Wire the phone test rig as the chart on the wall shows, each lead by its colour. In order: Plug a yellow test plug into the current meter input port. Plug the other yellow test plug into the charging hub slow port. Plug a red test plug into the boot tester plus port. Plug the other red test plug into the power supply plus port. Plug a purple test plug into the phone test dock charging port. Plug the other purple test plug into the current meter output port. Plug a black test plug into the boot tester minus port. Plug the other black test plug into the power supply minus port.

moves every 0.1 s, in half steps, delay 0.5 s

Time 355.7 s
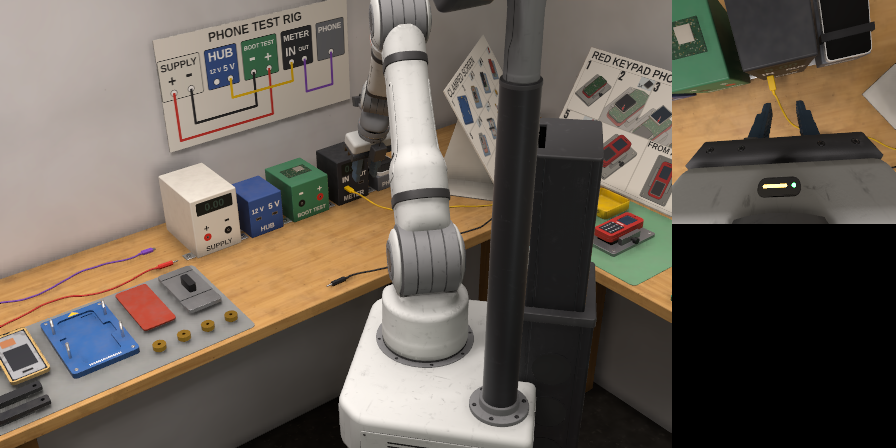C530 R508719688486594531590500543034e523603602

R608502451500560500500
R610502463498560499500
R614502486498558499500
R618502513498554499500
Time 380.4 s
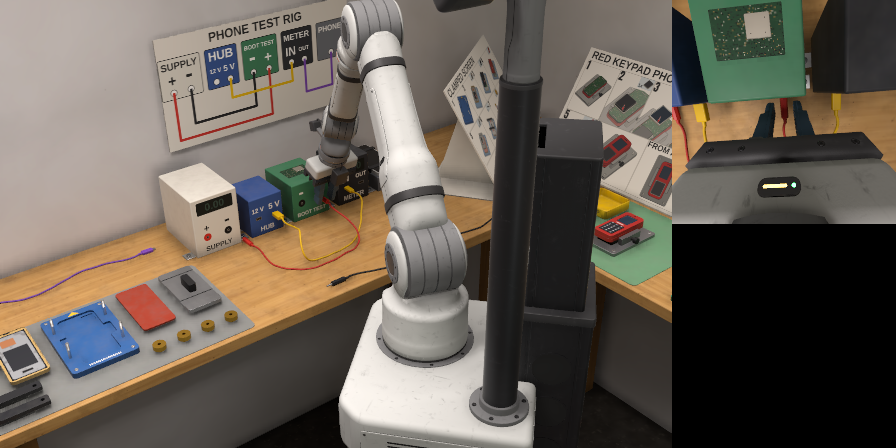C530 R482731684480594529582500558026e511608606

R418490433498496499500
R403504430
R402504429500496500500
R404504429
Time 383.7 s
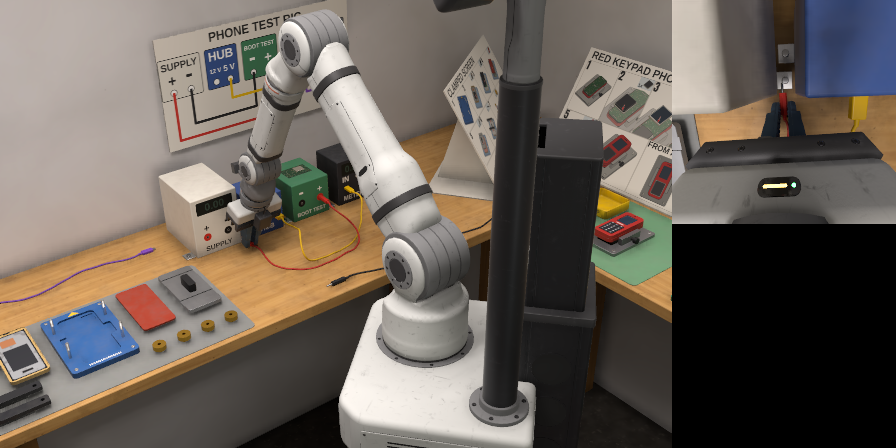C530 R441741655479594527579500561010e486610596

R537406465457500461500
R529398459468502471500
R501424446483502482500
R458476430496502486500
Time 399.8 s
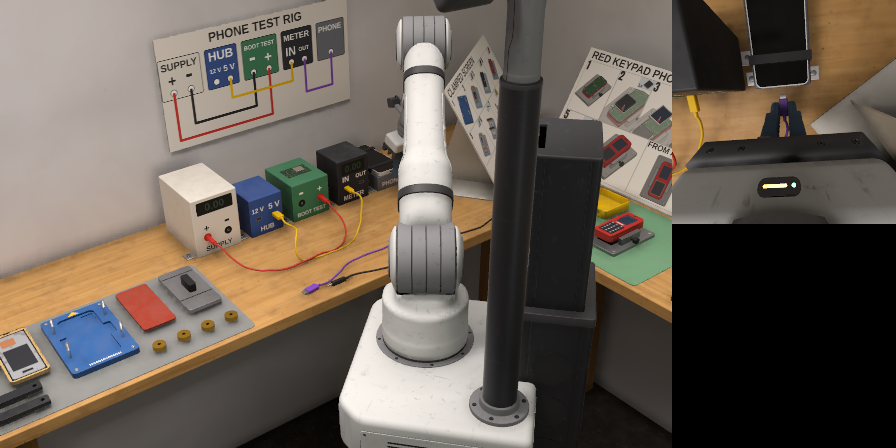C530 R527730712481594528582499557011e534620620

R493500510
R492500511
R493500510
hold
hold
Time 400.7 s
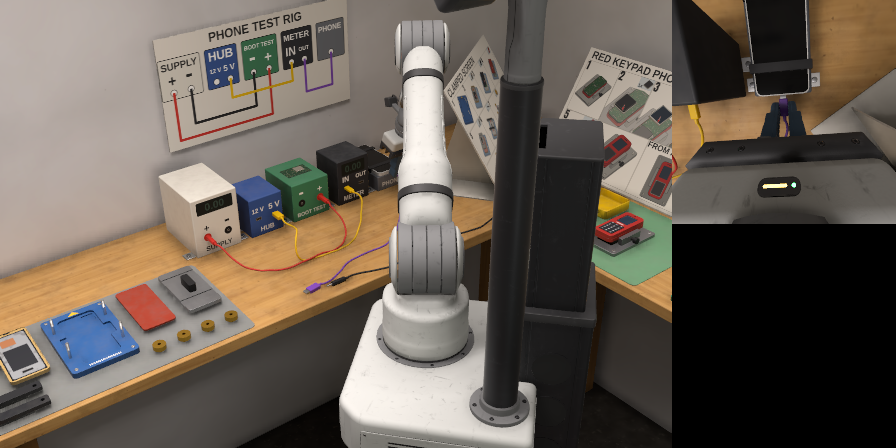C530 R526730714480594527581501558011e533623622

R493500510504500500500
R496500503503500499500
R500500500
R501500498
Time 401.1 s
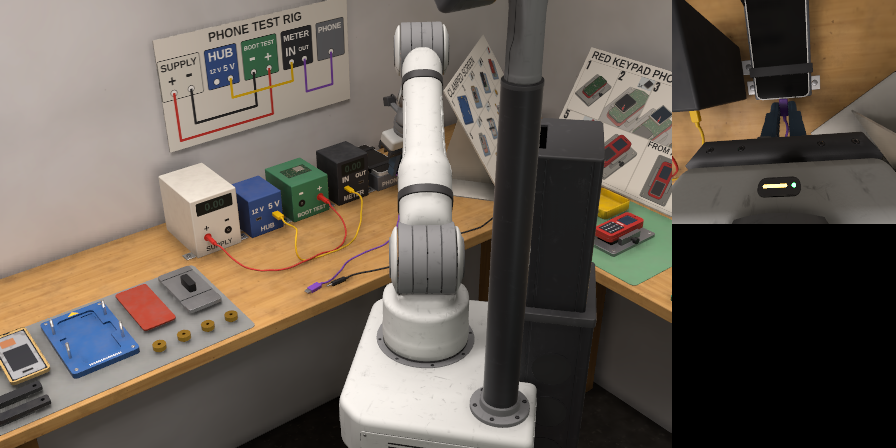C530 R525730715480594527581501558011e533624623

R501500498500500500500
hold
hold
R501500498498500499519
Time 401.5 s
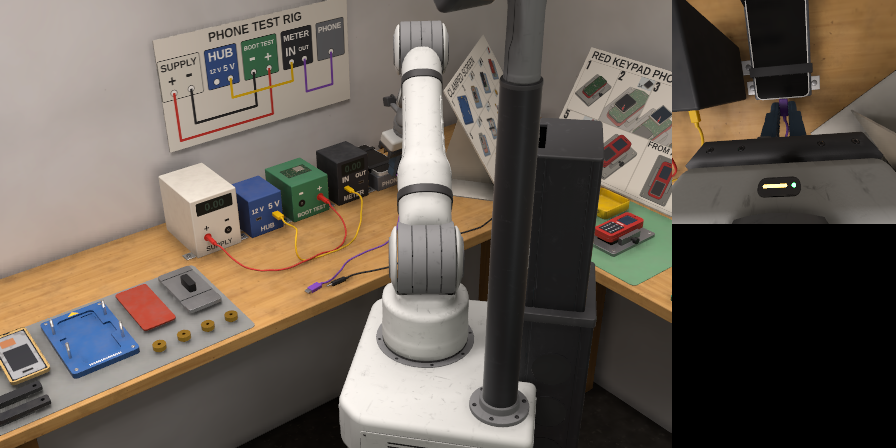C530 R525730715480594528581500558011e533623622

hold
R501500498
hold
R501496498
R504478493
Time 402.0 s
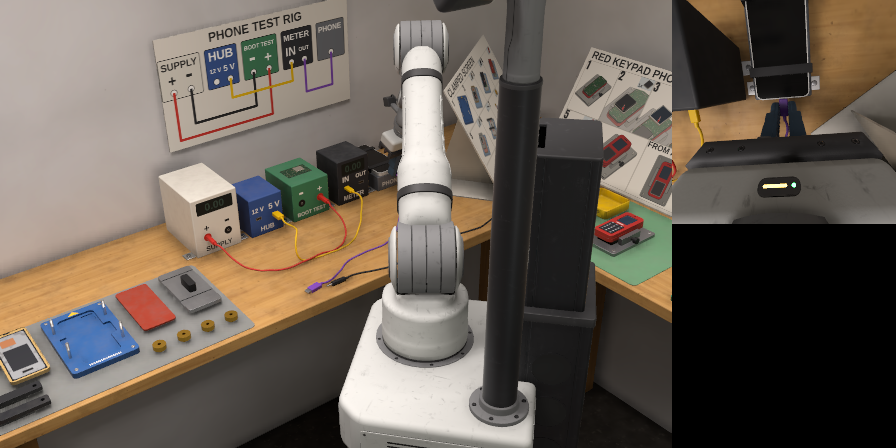C530 R525730715480594528581500558011e533623622

R506458485500498500500
R498444461502488501500
R485446435502474501500
R466464407500460500500
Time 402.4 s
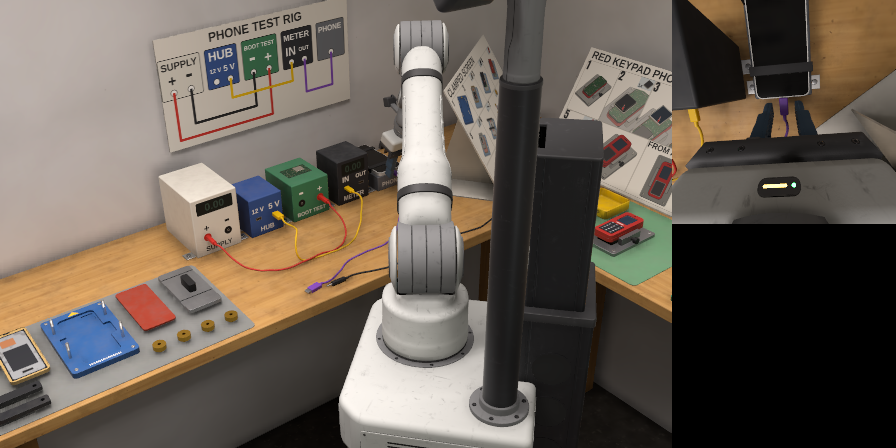C530 R525731715480594528581500558030e533623622

R450488390498448499500
R443502381497442501500
R441504380499442502500
R441502380499442502500
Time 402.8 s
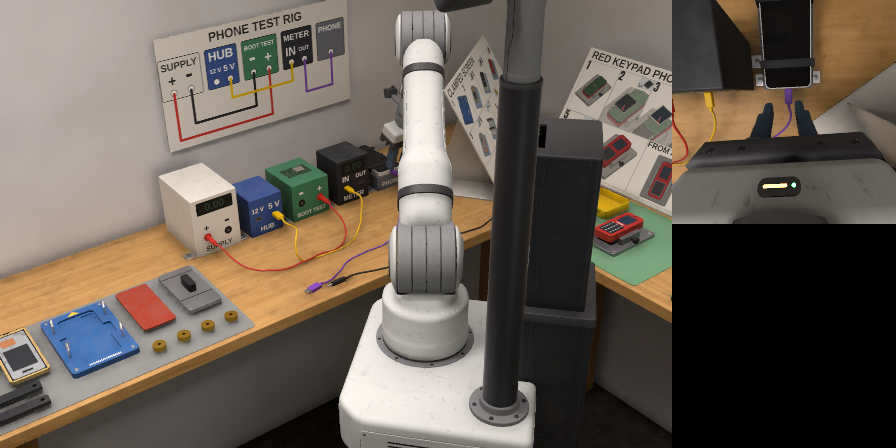C530 R525722709479594527578500563030e533617618

R442502379498440499500
R442502379498440499500
R444502380498440499500
R444502380499442502500
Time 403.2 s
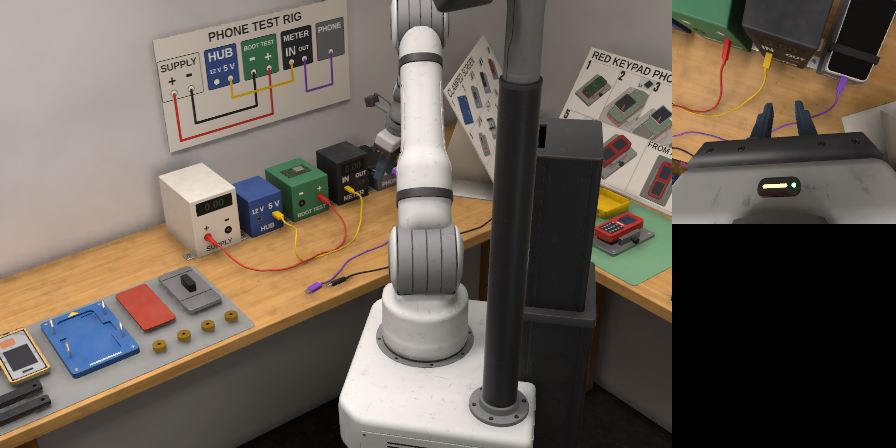C530 R515719687470594518550500586030e531606606

R444502380499442502500
R446502381497442501500
R446502381498440499500
R446502381498440499500
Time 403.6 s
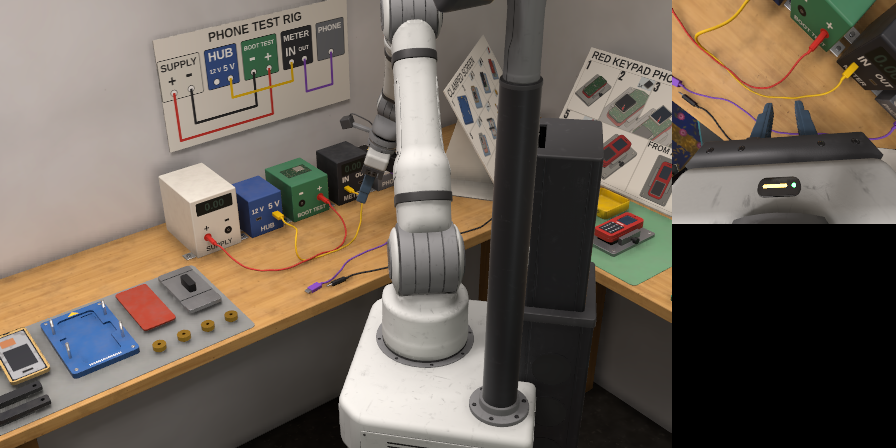C530 R503720662466594504510499599030e527598596

R449502382500442500500
R454512394499448502500
R463524412499456502500
R476536447497474501500
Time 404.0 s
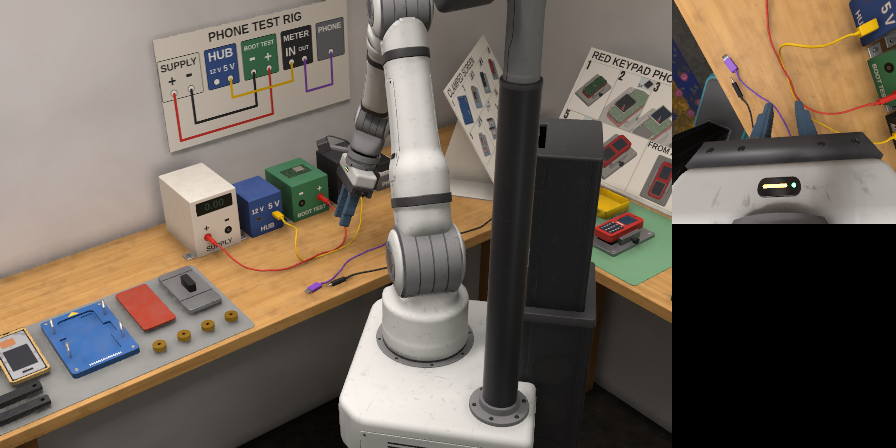C530 R491720637467594490469500595030e522593587

R489540478498490499500
R497528496
hold
R500500500
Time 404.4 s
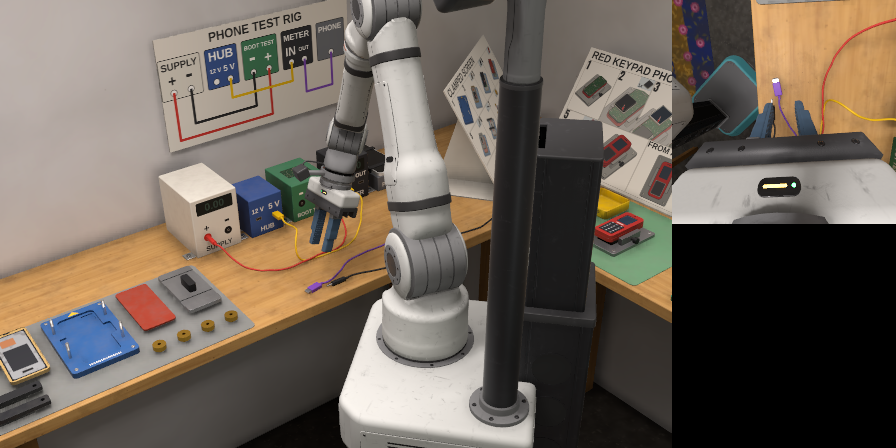C530 R481722614474594478435499576030e516590578

hold
R500502500
R500516500
R500532500502498501500
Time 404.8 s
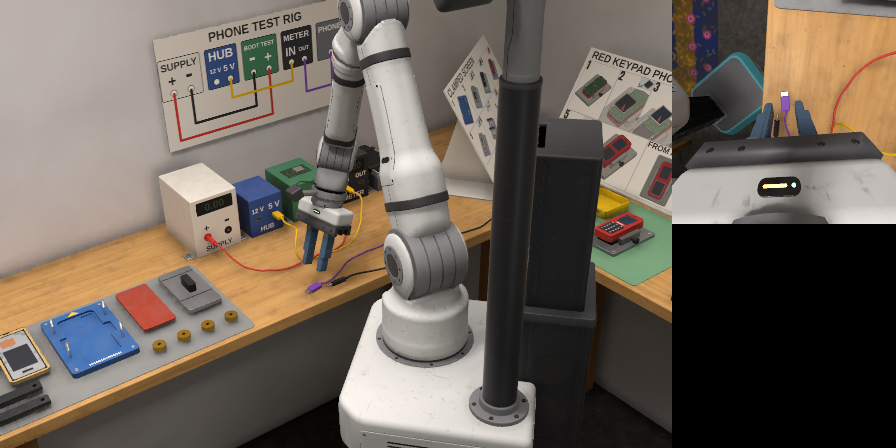C530 R479729609476594475429500570030e511592582

R499546502
R500550500
R500542500
R499528502
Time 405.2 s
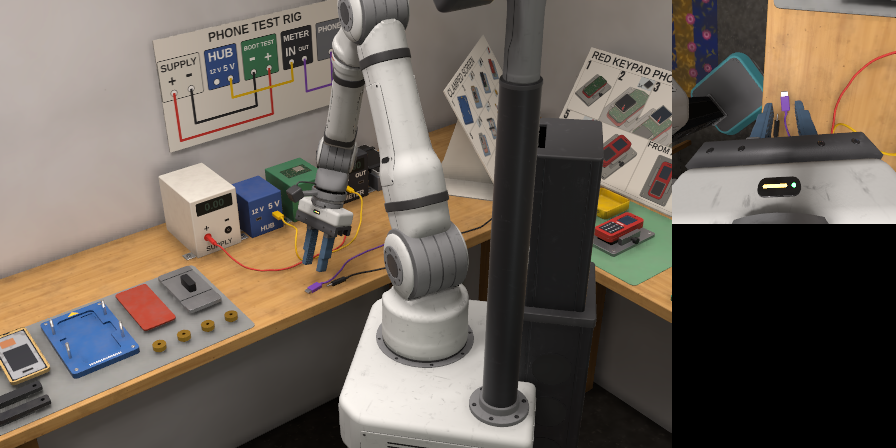C530 R479729609476594475429500570030e511592582

R499512502
hold
hold
hold
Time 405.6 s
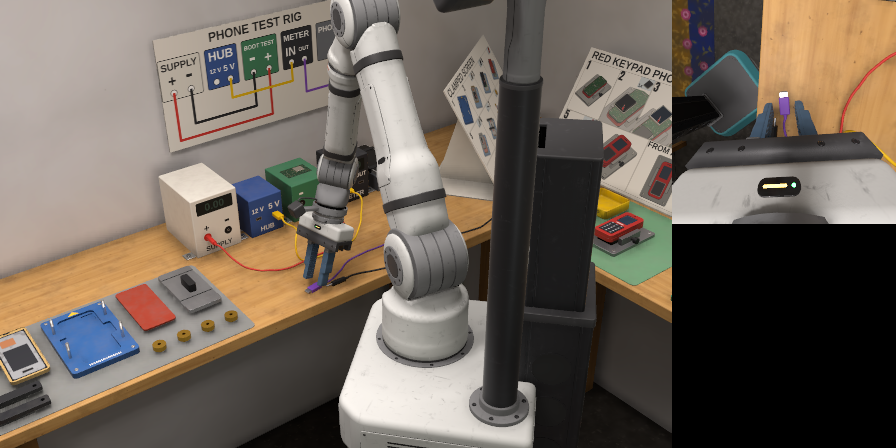C530 R479738609476594476428500570030e508597589

R500500500500500500470
hold
hold
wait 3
R504486502
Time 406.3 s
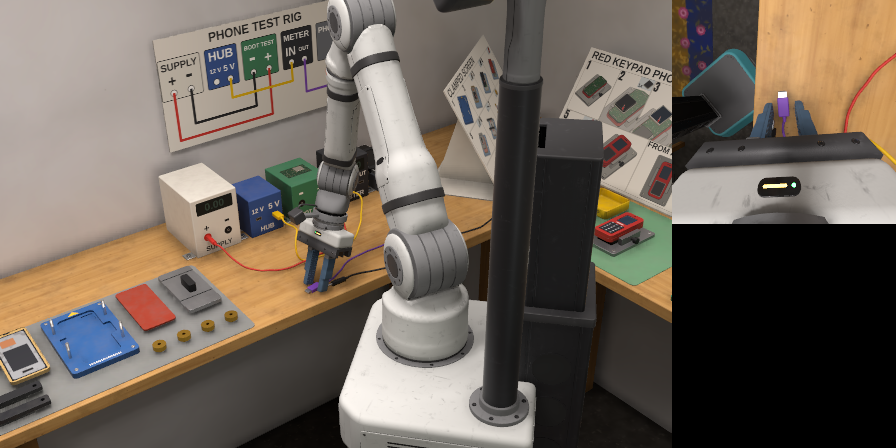C530 R478741610476594476428499570030e506599593

R506466506
R512438511
R516414517500502500500
R522416535500514500500
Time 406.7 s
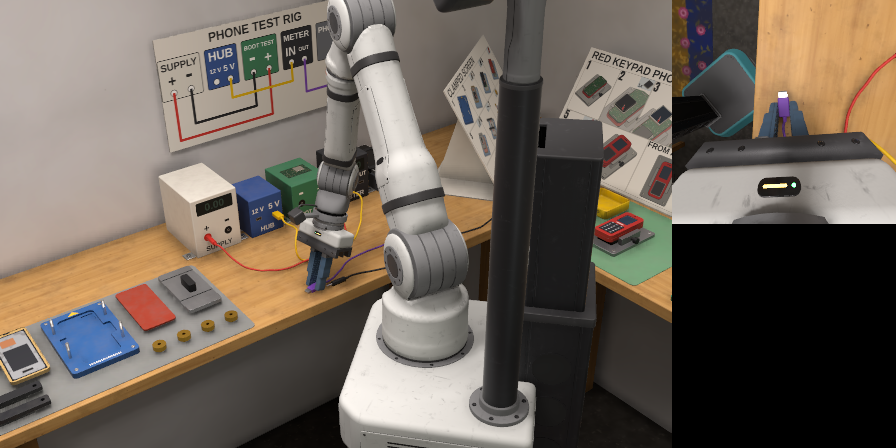C530 R478741610476594476428499570015e506599593

R529438561500532500500
R533468583497548501500
R533488595497558501500
R534498598500562500500
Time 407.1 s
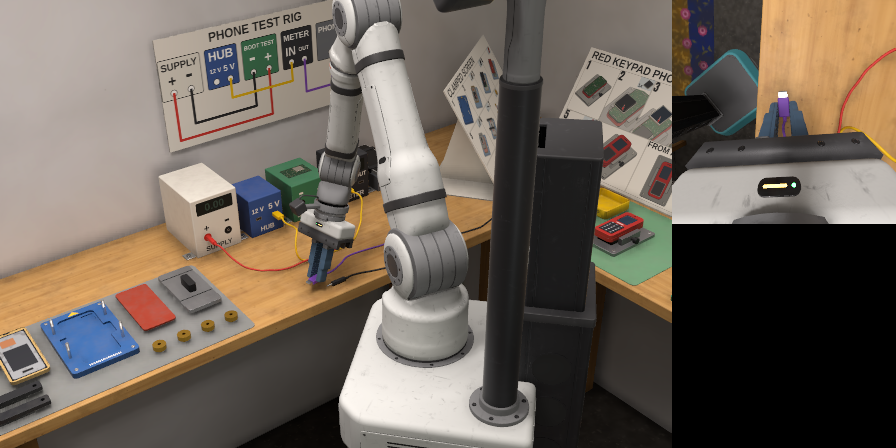C530 R480734611476594476428499570015e510595588

R534500598501562498500
R535500596501562498500
R537502597501562498500
R537500597503562499500
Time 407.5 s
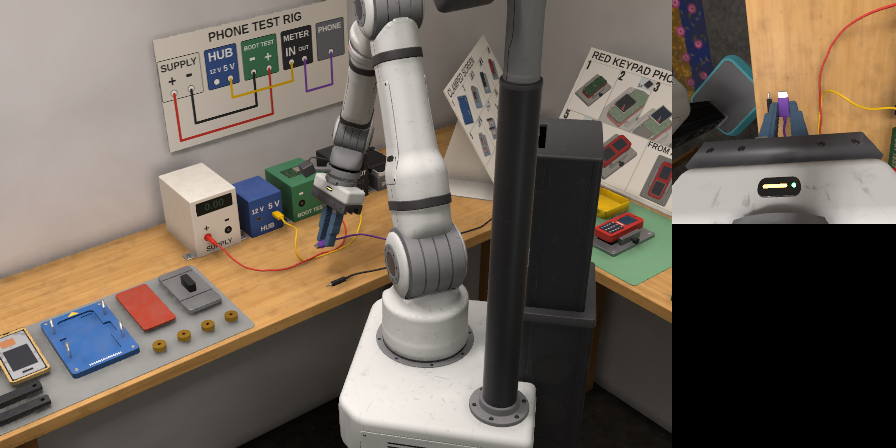C530 R486721622471594481444499583015e518591581

R537500597502562501500
R539500598502562501500
R539500598500562500500
R539500598500560500500
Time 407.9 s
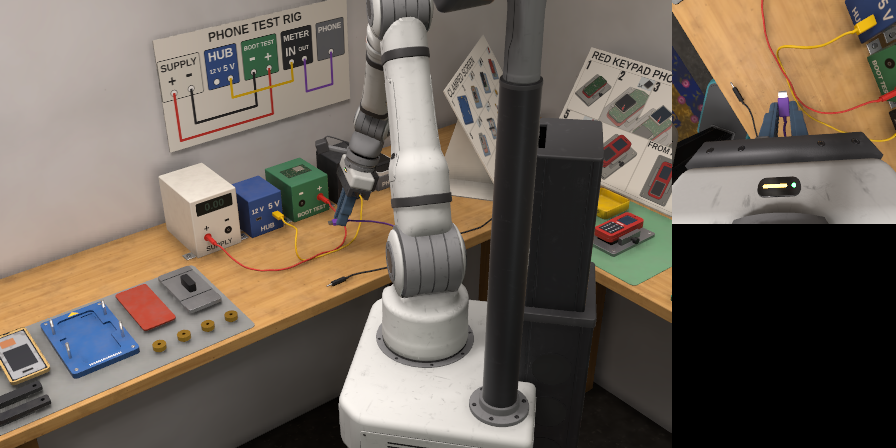C530 R493720642466594495485500599015e522593587

R539500598501560498500
R538502595501560498500
R533508590501556498500
R519520578502544501500
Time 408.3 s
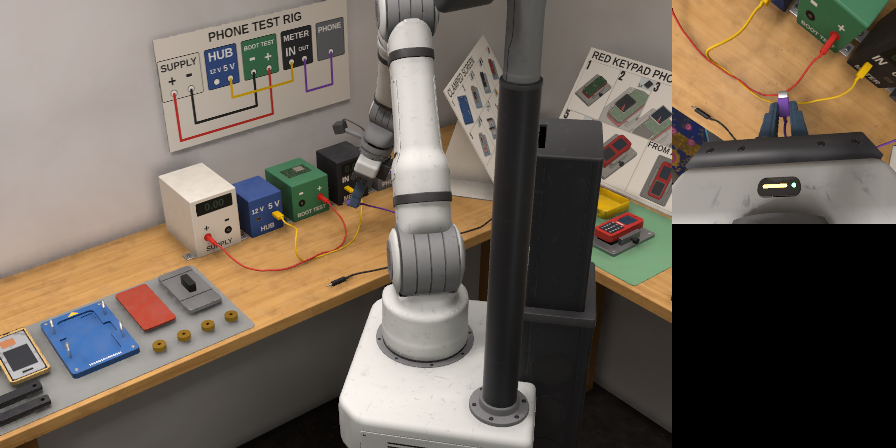C530 R501721663467594510530500596015e525597594

R499538561502526501500
R486544543500512500500
R483538527
R489524517
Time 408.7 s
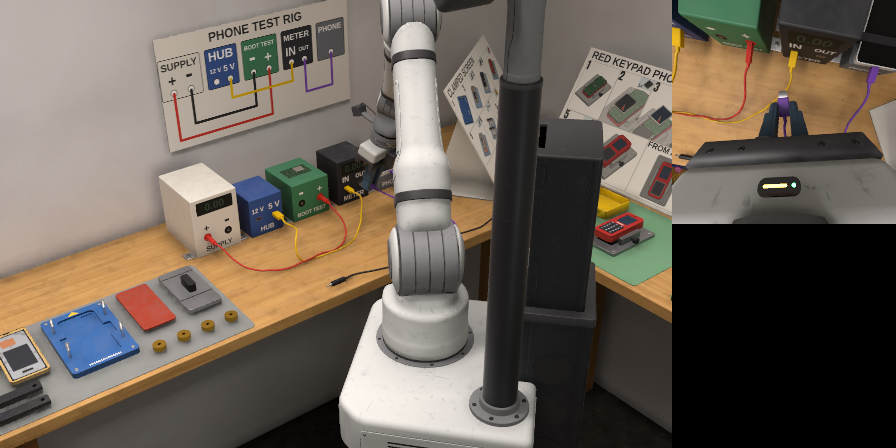C530 R509721683474594523567500574015e527602601

hold
hold
hold
hold
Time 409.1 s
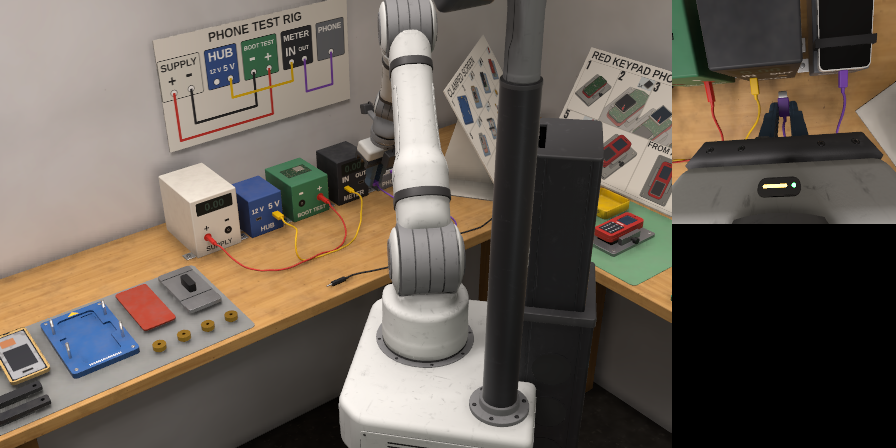C530 R510727696480594528582500558015e526610611

R496502503
R494502508
R493502510501498498500
R494500508
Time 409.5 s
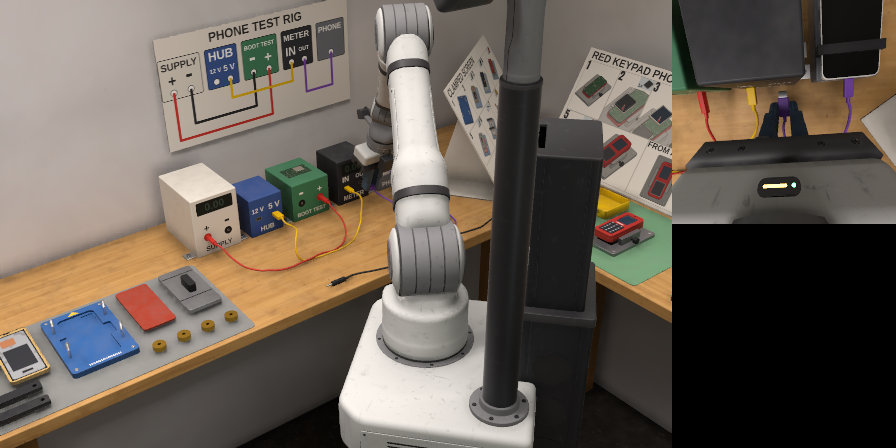C530 R509730698480594528582500558015e525612613

R493498510
R492498511
R494500508
hold
hold
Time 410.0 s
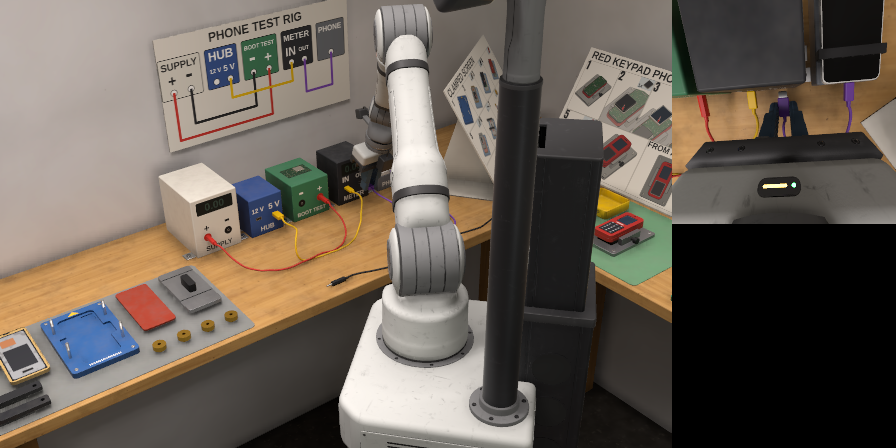C530 R508731699480594528581500558015e524613614

R488500514503500504500
R483502523
R484500521504500502500
R490500515
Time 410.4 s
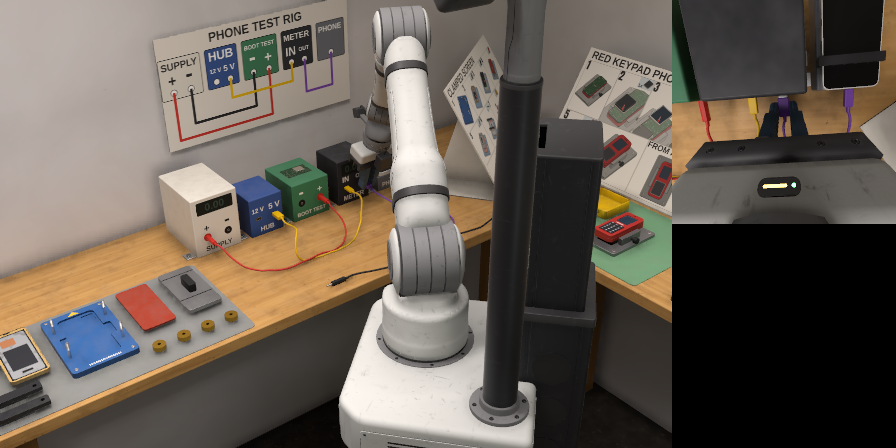C530 R507731701481594528581499558015e524614615

R493500510
R498500504502500501500
R500500500
R501500498
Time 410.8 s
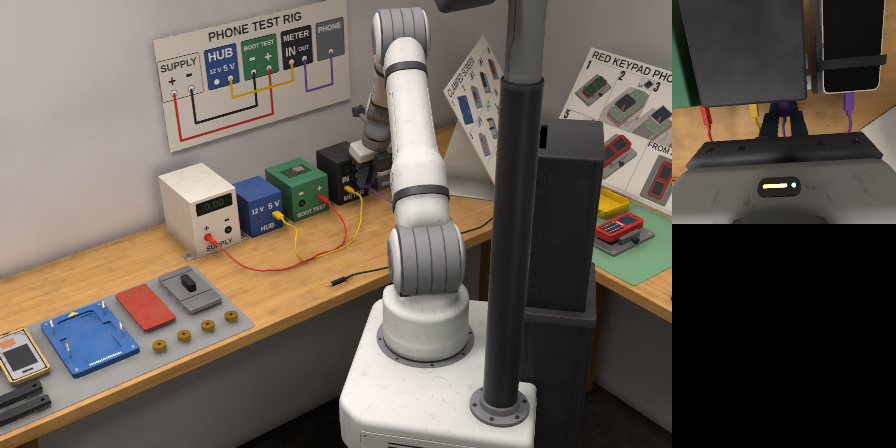C530 R506731702480594528582500558015e523615616

hold
hold
R501500498500500500512
hold
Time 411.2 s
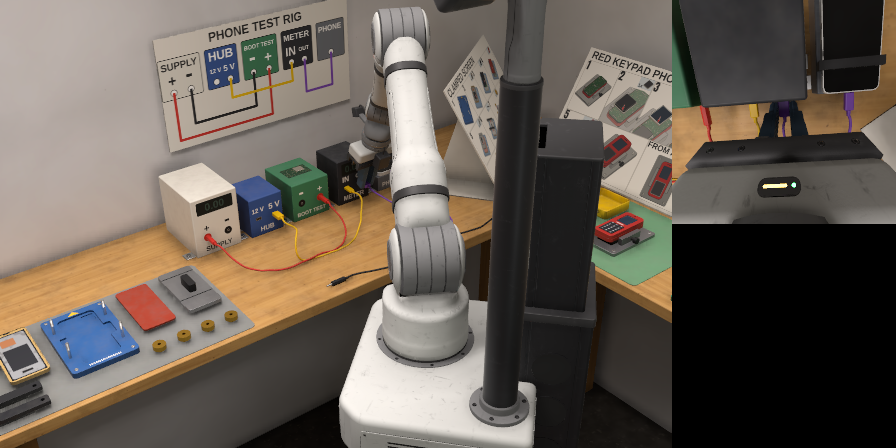C530 R506731702480594528582500558015e523615615

hold
hold
hold
hold
R503488495
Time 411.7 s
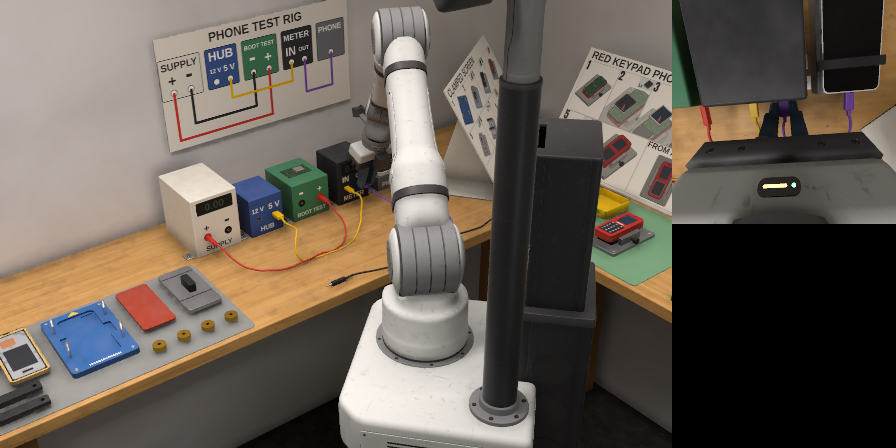C530 R506731702480594529582500558015e523615615

R506468489
R522450480500506500500
R544442469500518500500
R567452459500532500500
R586476453500548500500
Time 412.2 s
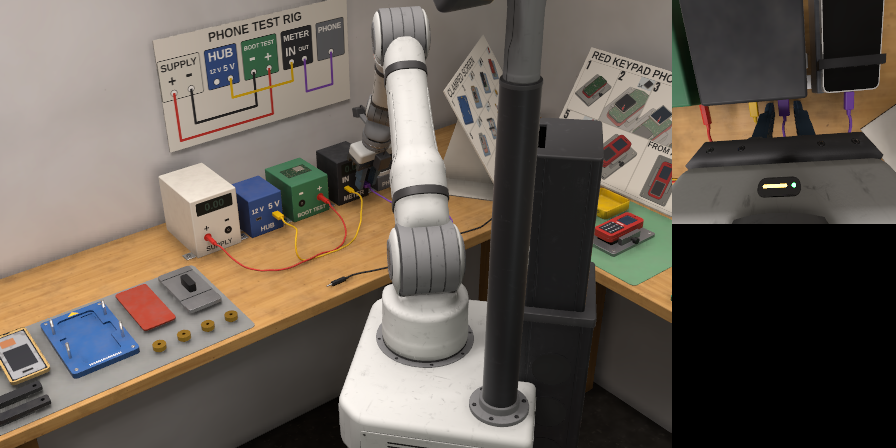C530 R506731702480594529582500558027e524615615

R596498451500556500500
R601506450500560500500
R602504448498560499500
R602504448498560499500
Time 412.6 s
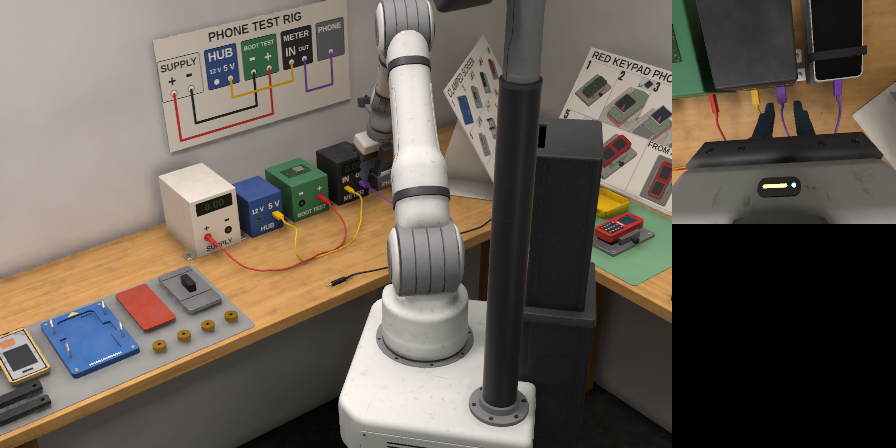C530 R511722698481594530585500553027e526608609

R602504453498560499500
R604504458500560500500
R609504474500560500500
R614502502498560499500
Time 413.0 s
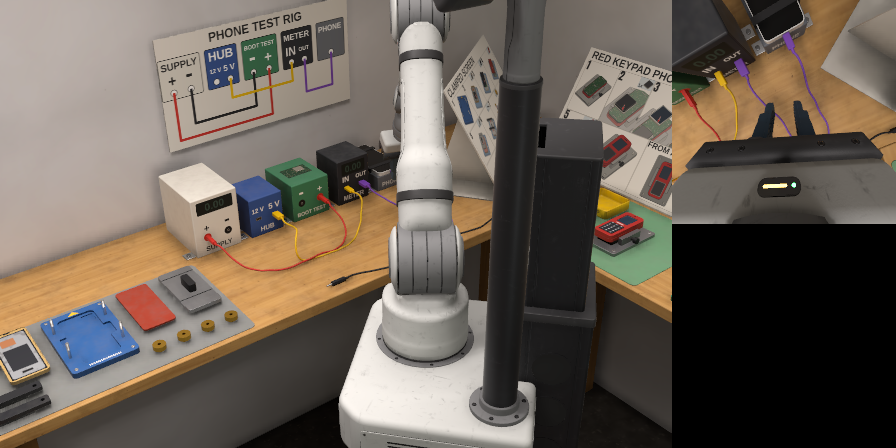C530 R530720688493593535598500518027e531601600

R620500525498560499500
R622500535499560497500
R616506537501556498500
R603514532501550498500
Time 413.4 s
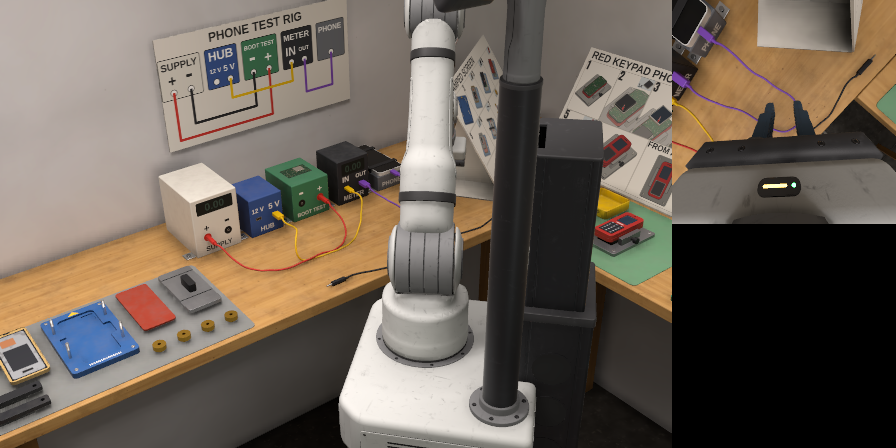C530 R552720677508594534597501476027e537598595

R575528524500538500500
R538540514500520500500
R511536506
hold
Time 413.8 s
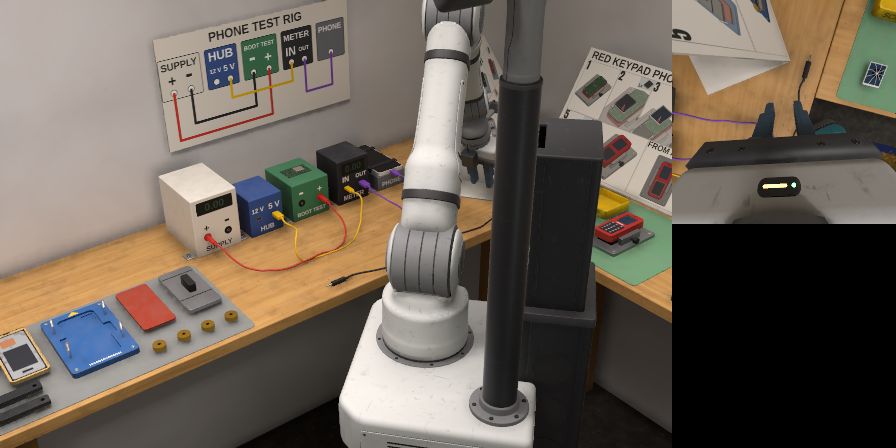C530 R576721680521594527578500437027e545602599

R500502500
hold
hold
R498516499
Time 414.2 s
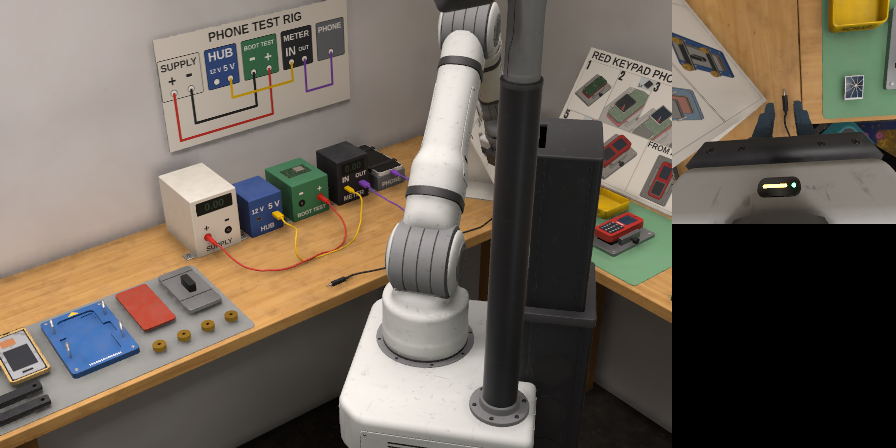C530 R592726685528594520558501419027e552610607

R498534499
R498548499
R500550500
R499540497498502499500
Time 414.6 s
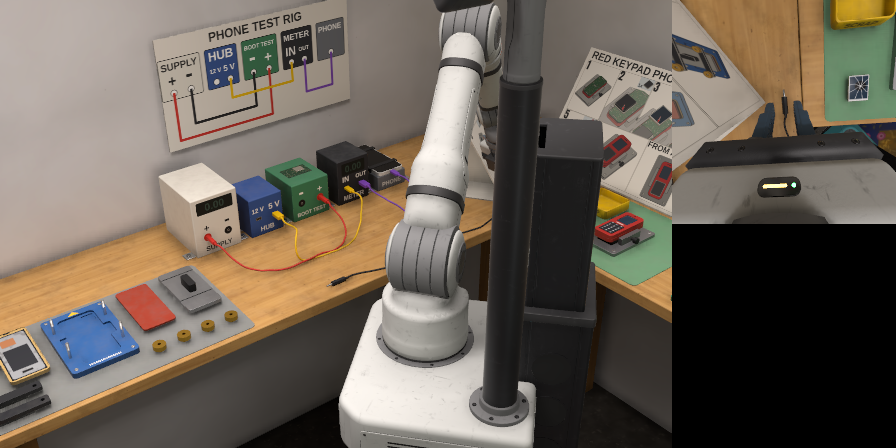C530 R592728685528594520558500419027e553611608

R500528500
R500512500
hold
hold
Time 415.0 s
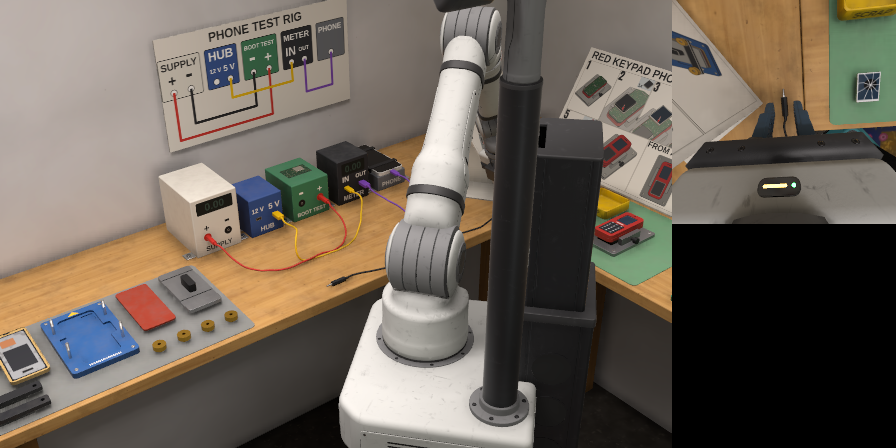C530 R592736685528594520558500419027e554614611

hold
R500500500500500500473
hold
hold
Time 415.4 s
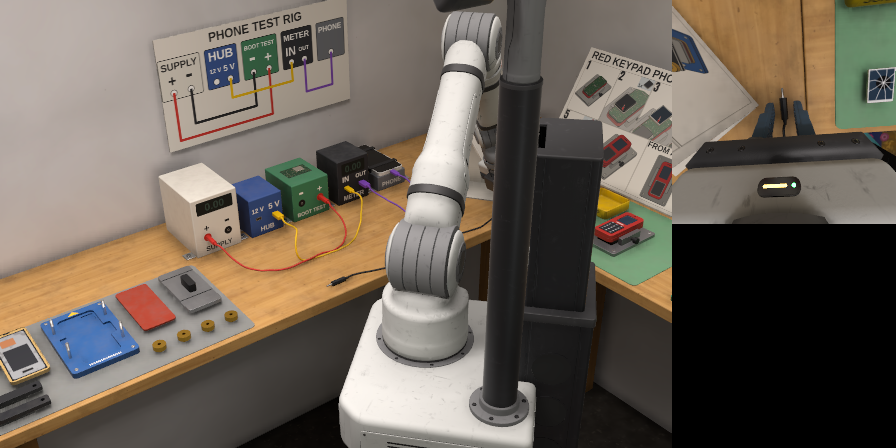C530 R592741685528594519557500418027e554618614

hold
hold
hold
R498496499
R495476497
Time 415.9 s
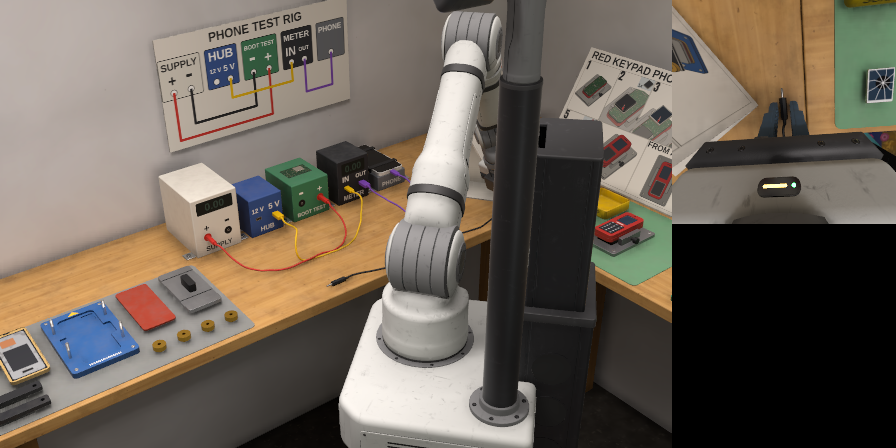C530 R592741685528594520557500418012e555617614

R488450493
R482422488500498500500
R471406482500494500500
R441414475500482500500
R407434466500468500500
